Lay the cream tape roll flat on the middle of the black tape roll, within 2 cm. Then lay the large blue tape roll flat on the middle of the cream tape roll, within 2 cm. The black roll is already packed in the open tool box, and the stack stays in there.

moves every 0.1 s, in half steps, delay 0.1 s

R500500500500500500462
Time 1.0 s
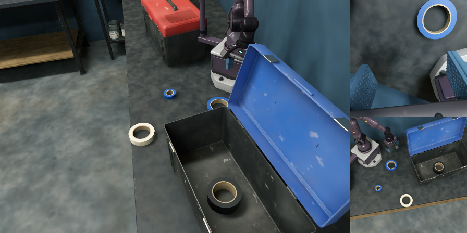C545 R550666473490599488430502571094e559568536

R488500498498504502500
R470502492492508508500
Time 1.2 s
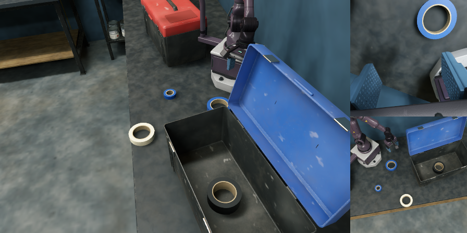C545 R549666473489599487431502572060e559568536

R446504487488514514500
R426506485484518518500
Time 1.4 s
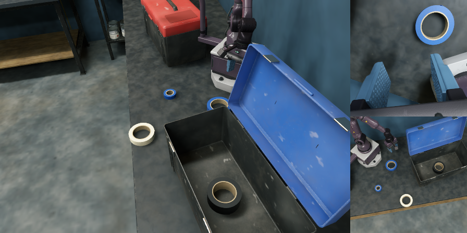C545 R541666471481597483436501577056e558568535

R412508481484522522500
R404508479484524522500
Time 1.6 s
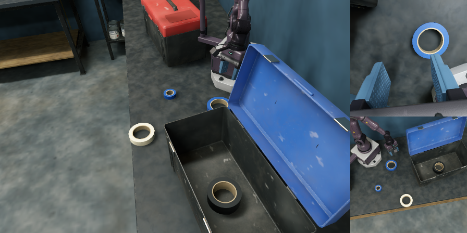C545 R534667470474594480441501581056e558569532

R400510480486524522500
R398512480488524522500
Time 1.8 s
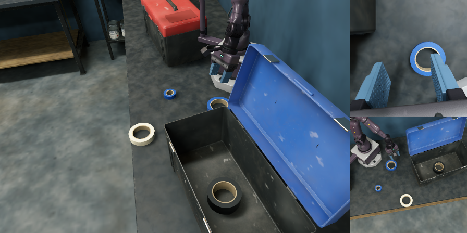C545 R520669467462590478450501587056e556569527

R396514482490524520500
R394514482490524518500
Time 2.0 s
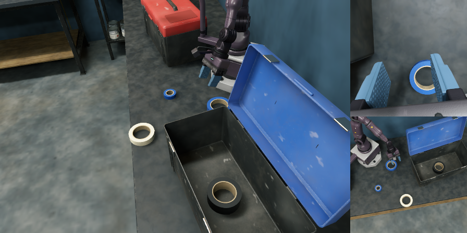C545 R508670465454586479458500591056e553571521

R396518482492524518500
R398520482494524518500
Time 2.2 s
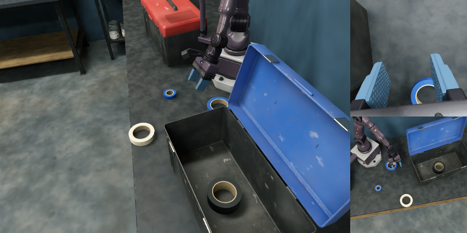C545 R500672463449583480465501594056e551573513

R398524482494522516500
R398526484496522514500
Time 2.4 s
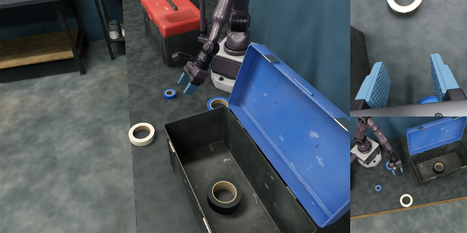C545 R488675462442580483473501596056e548577504

R400530486498522514500
R402534485496520514500
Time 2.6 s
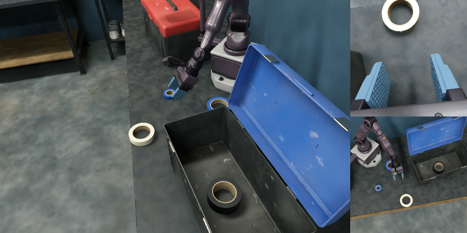C545 R477678460437577488481500598056e544583497

R404538487496520514500
R408542489498520514500
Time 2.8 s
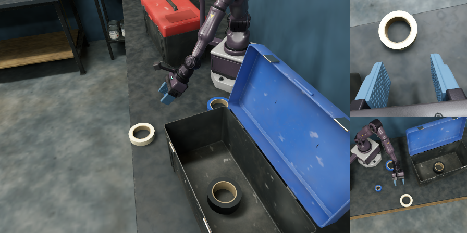C545 R467683459433574492489500599056e540589489

R412550489500520512500
R416556491500518510500
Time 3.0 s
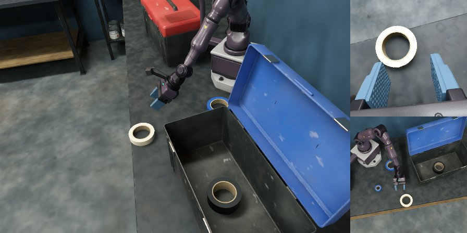C545 R457688458429571497496500600056e534597484

R432556493500512508500
R454552495500506504500
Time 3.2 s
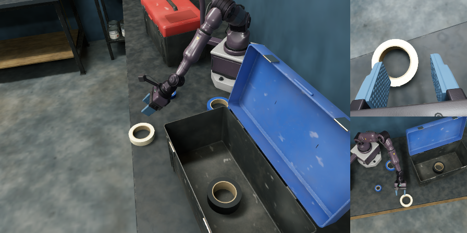C545 R448696457427568502502499600056e529606480

R476536496498504502500
R492514498
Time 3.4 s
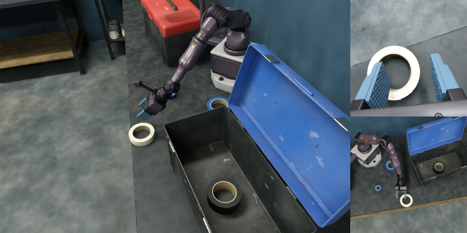C545 R446699457427568502503500600056e527610479

hold
hold
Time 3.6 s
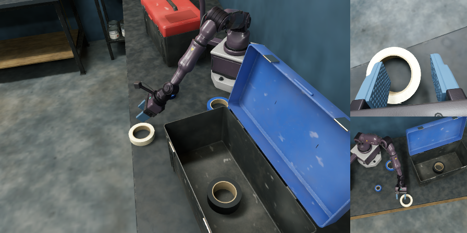C545 R446699457427568502503500600056e527610478

R500504500
R496522500
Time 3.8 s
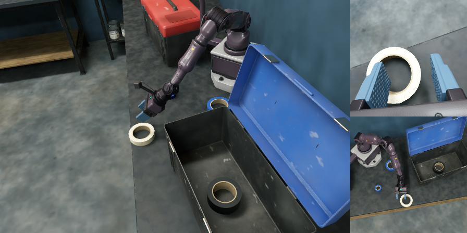C545 R446699457427568502503500600056e527611478

R492540502
R490554504502500498500
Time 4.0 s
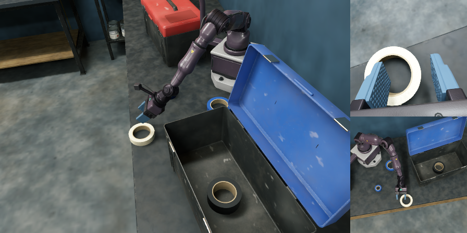C545 R444705457427568502503500600056e526615477

R488560502
R486554502
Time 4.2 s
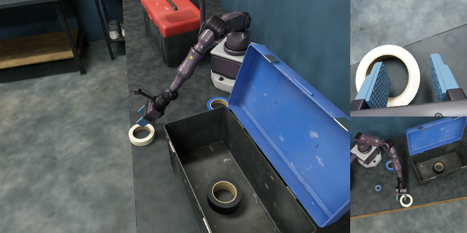C545 R443710458427569503503500600056e524620475

R488542502
R492528500
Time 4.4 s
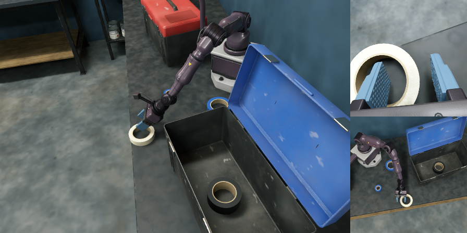C545 R442715458427569503503500600056e523625474

R494516500500498500460
R496510498498498500460
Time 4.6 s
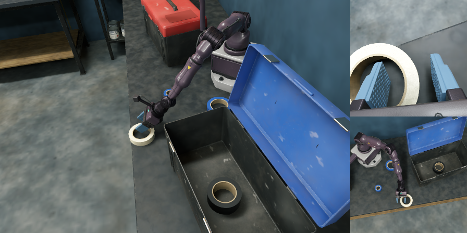C545 R441717458427569502503500600052e523627474

R500506498500500500460
R500502500500500500469
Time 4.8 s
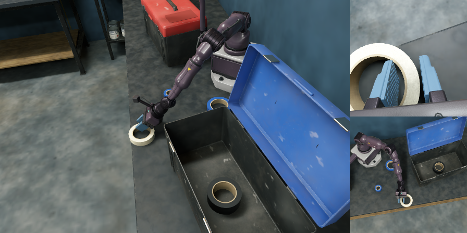C545 R441718458427568502503500600022e523628474

hold
hold
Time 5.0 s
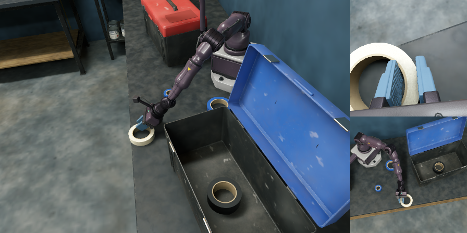C545 R441718458427569502502500600022e523628474

hold
hold
R500476500
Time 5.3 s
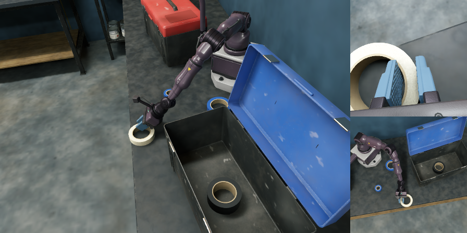C545 R441718458427569502502500600021e523628474

R500450498
R502422490500494500500
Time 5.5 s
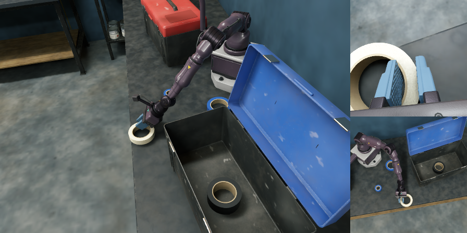C545 R441711457427569501502500600021e523623475

R504406480500488500500
R506400472500484500500
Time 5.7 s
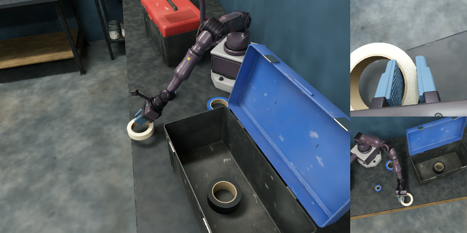C545 R442702455427569498498500600021e524614478

R508400468500482500500
R511402460500478500500
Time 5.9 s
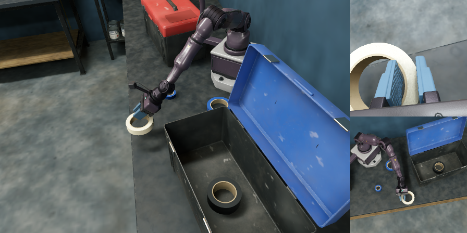C545 R443691452428569493491500600021e524606483

R515406456500476500500
R521410452500474500500
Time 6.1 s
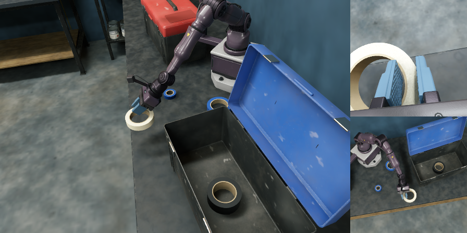C545 R444681447429569487481500598021e524599488

R527414446500472500500
R537422439500470500500
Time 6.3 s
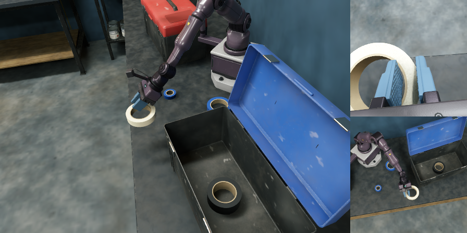C545 R447671441430569479471500596021e525593493

R545432433500470500500
R555446429498470500500
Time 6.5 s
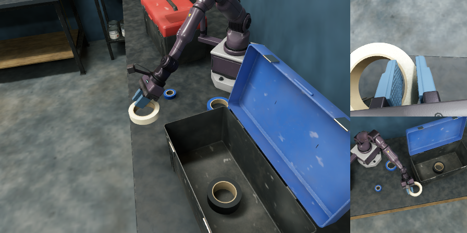C545 R452663434433569471460499592021e526590497

R563460425498468500500
R571476423500468500500
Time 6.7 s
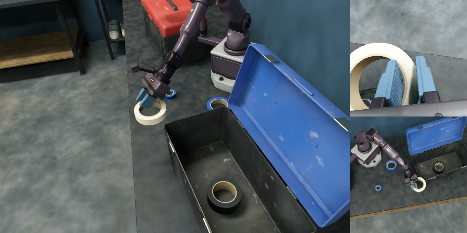C545 R459659425437569463449500586021e527589498

R575490425500470500500
R577502425498470500500
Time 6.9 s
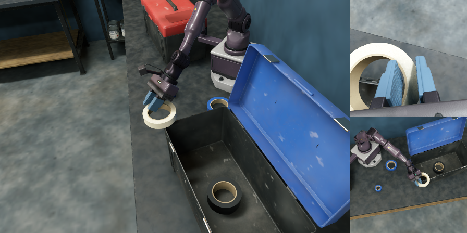C545 R467657417442569456440500580021e528589497

R579512427500470500500
R579518429500470500500
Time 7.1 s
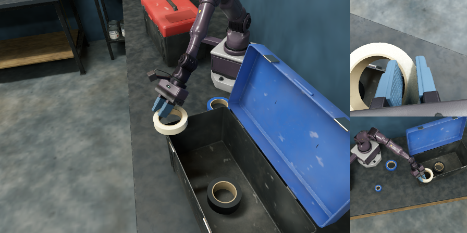C545 R478659407449569449429499570021e529591494

R579522429498468500500
R579528431500466498500
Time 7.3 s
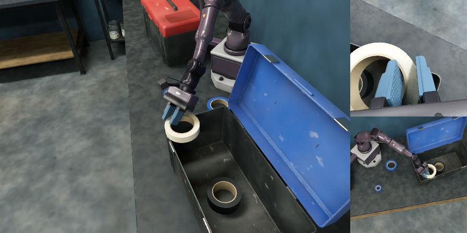C545 R487662399456568442420500561021e529593491

R577530433500466498500
R575534435498466500500
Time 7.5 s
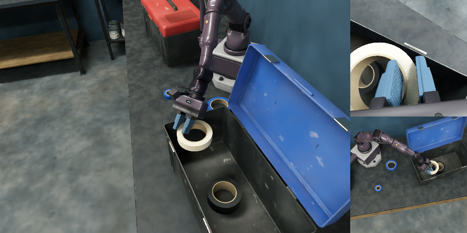C545 R496665391464569437413500550021e529597488

R575540435498464500500
R569546435500464500500
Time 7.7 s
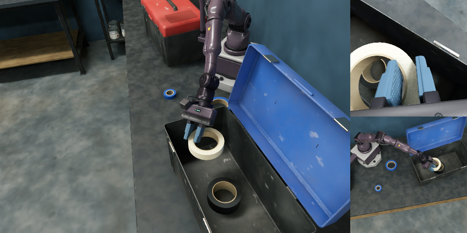C545 R502669386470569433409500540021e528602484

R561550441500466500500
R543552455500476500500
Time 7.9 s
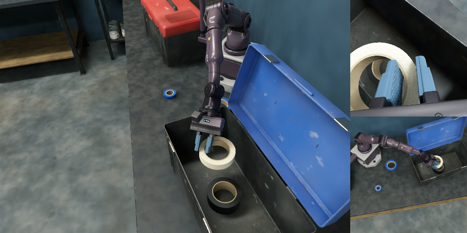C545 R509675379479569430404499528021e525609480

R524546470500486498500
R510526486
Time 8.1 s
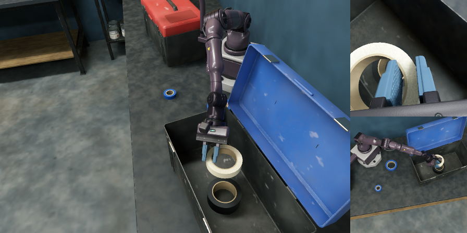C545 R512680375484569429403500522021e524615477

hold
R500500500
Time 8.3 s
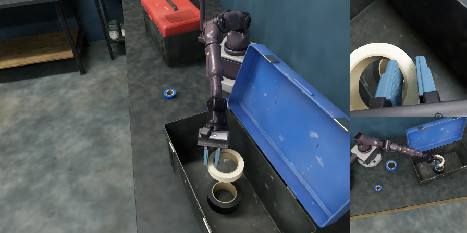C545 R512681375484569429402500522021e524616477

hold
R500504498
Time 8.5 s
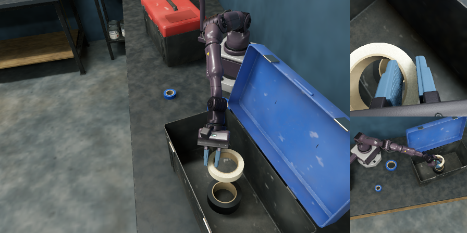C545 R512681375484569429402500522021e524616477

R500524490
R500548482498498500500
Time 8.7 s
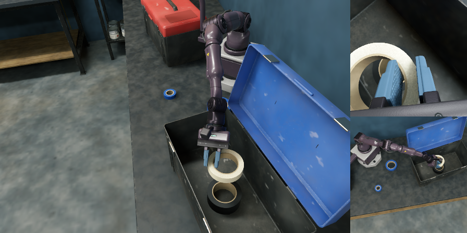C545 R512683374484569429402500522021e524618476

R496568476
R496574476
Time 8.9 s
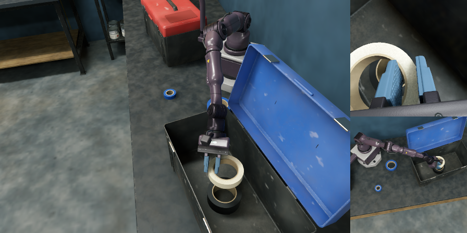C545 R512691371485569429402500521021e525626473

R498568478
R498554482
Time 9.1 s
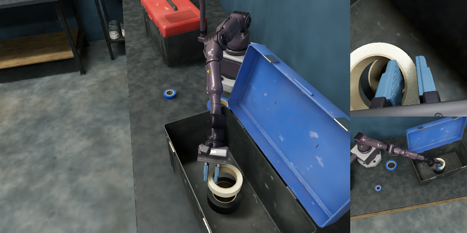C545 R511699368485568429402500521021e526634471

R498538488
R498524492
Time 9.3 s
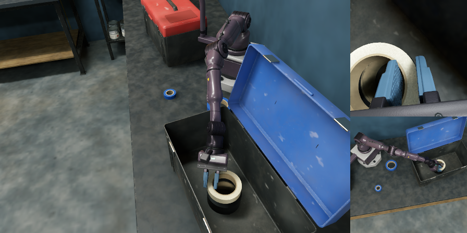C545 R511703367485568429402500521021e526640470

R498514496
R500506500500500500534
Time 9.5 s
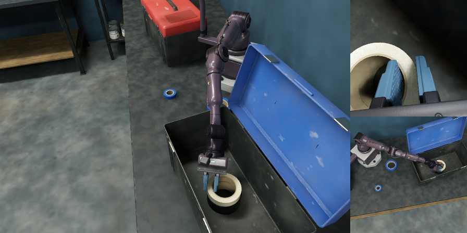C545 R511705366485568429402500521021e527642470

hold
hold
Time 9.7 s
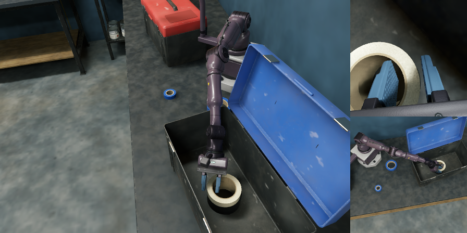C545 R511705367485568429402500521055e527642470

hold
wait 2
R502476506
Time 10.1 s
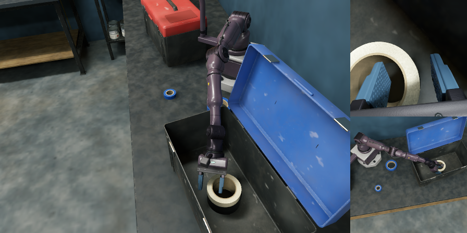C545 R511705367485568429402500521055e527642470

R502450516
R498430530502502500500
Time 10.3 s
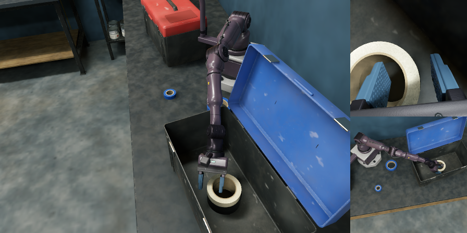C545 R511701368485568428402500521055e526635471

R497420546504506500500
R493418560504510498500
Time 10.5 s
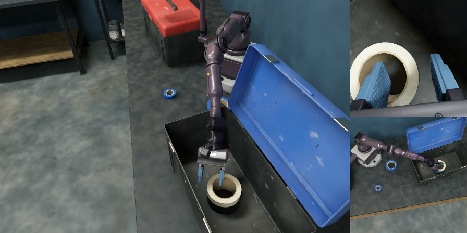C545 R511693372484569429403500522055e525623474

R487426570506514498500
R483434578508518498500
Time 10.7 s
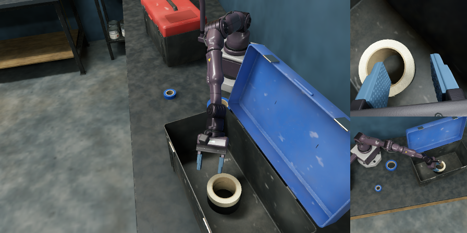C545 R509682381480570432404500528055e527610479

R483438582508520498500
R483442586506522498500
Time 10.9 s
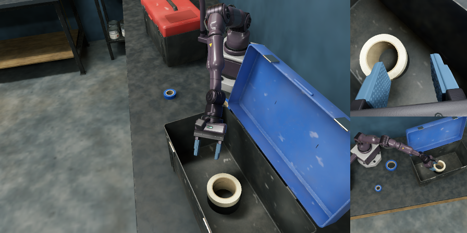C545 R508677388477572434406500533055e529600484

R483448590506526498500
R483456594506528498500
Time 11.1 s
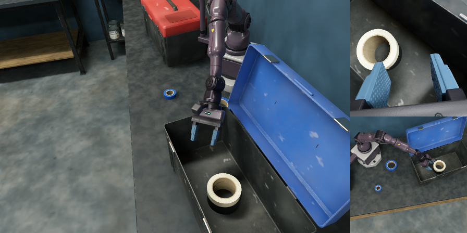C545 R506670397472573438409500542055e533591491

R485462596506530496500
R488472600506532496500
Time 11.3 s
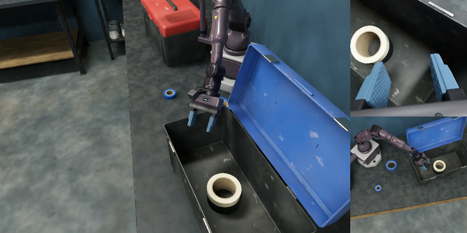C545 R504665408466574443414500551055e537584497

R492482604506534498500
R500494602504536498500
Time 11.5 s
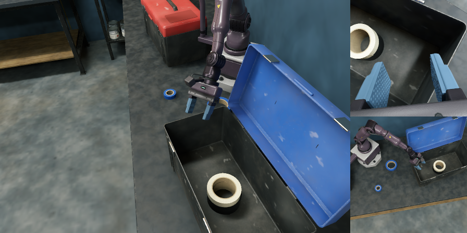C545 R503662422458576450423500564055e542579503

R508508600502536498500
R521522598500536500500
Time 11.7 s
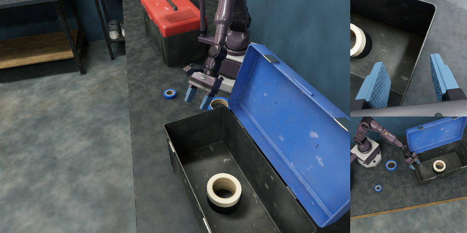C545 R504663433453577457433501574055e547576508

R533532594500534502500
R543542585500530502500
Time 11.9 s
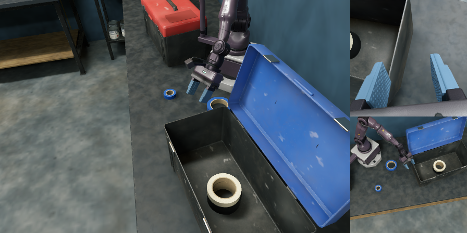C545 R506665441448576461441501580055e551574510

R551548577500526504500
R559552569500522504500
